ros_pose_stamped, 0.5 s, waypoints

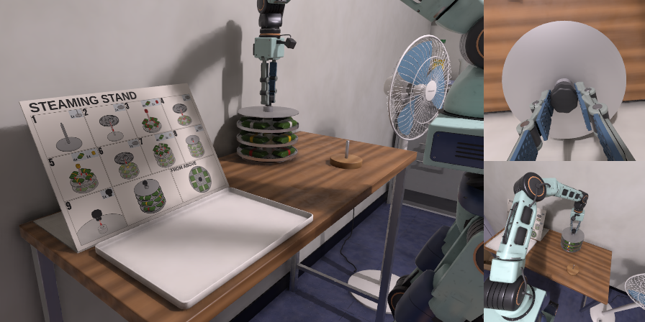R 611 -132 202, 0 0 -100, -7 100 0, 34. Base. Camera 11 917 379, 53 -79 -31, -83 -56 1
pose: {position: {x: 0.6110, y: -0.1324, z: 0.2024}, orientation: {x: 0.037, y: -0.999, z: -0.001, w: 0.001}}
gripper: {position: 0.0339}
base: {forward: 0.0000, left: 0.0000, turn_left: 0.000}

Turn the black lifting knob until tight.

pose: {position: {x: 0.6118, y: -0.1318, z: 0.2034}, orientation: {x: 0.199, y: -0.980, z: -0.002, w: -0.001}}
gripper: {position: 0.0489}
